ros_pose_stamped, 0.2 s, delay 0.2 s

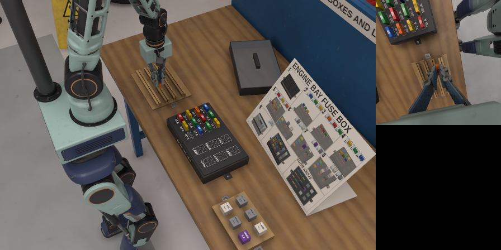R 295 101 133, 0 1 -100, -100 -1 0, 8. Base. Camera -72 -873 1156, 28 56 -78, 89 -45 -1
pose: {position: {x: 0.2946, y: 0.1012, z: 0.1332}, orientation: {x: -0.710, y: 0.704, z: 0.005, w: 0.005}}
gripper: {position: 0.0078}
base: {forward: 0.0000, left: 0.0000, turn_left: 0.000}

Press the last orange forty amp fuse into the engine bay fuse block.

pose: {position: {x: 0.3025, y: 0.0058, z: 0.1339}, orientation: {x: -0.710, y: 0.704, z: 0.001, w: 0.003}}
gripper: {position: 0.0000}
base: {forward: -0.0001, left: -0.0001, turn_left: 0.000}
